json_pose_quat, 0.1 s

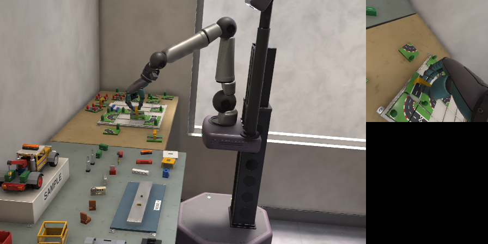R 466 155 93, -9 -10 -99, 98 18 -10, 8, tips 15 35 124, 23 59 125, 6 58 125, -10 42 58, -22 41 52. Base. Camera 197 1762 623, 3 -94 -34, -100 -6 6
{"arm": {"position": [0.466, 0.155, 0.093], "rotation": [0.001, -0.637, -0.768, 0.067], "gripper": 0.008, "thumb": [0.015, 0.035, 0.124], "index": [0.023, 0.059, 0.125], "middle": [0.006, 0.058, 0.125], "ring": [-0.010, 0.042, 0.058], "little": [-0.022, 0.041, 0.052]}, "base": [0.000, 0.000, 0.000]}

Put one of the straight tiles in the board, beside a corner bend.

{"arm": {"position": [0.469, 0.138, 0.092], "rotation": [0.001, -0.695, -0.715, 0.075], "gripper": 0.000, "thumb": [0.016, 0.042, 0.122], "index": [0.023, 0.056, 0.124], "middle": [0.006, 0.055, 0.124], "ring": [-0.011, 0.042, 0.058], "little": [-0.021, 0.041, 0.052]}}
